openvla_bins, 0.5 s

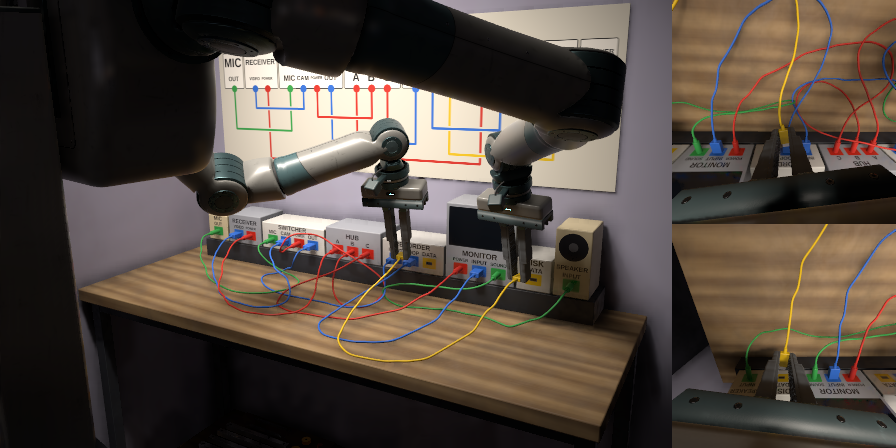R 355 95 1236, 19 88 44, -74 -16 65, 16. L 139 60 1370, 14 87 47, -92 -6 39, 16. Base. Camera 515, -3 -97 -24

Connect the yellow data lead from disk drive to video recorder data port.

144 142 148 127 106 121 0 152 145 143 130 152 136 0 128 128 128
